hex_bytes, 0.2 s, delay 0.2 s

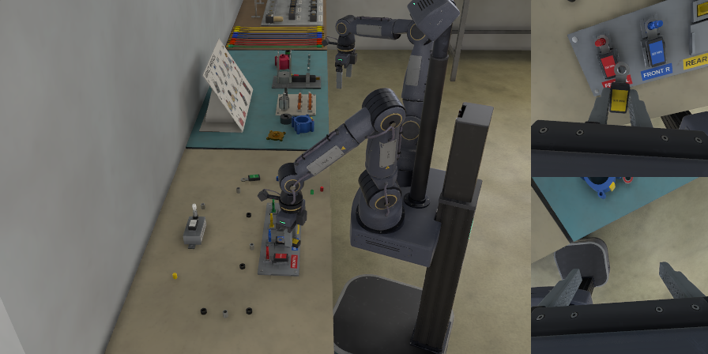R 290 931 2036, 0 100 0, 43 0 90, 110. L 44 1086 1245, 0 100 0, 44 0 90, 25. Base. Camera 1177, -2 57 82, 100 3 0

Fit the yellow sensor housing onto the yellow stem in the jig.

80080080080080080000090FA027CD7F88006B8D1E800800800
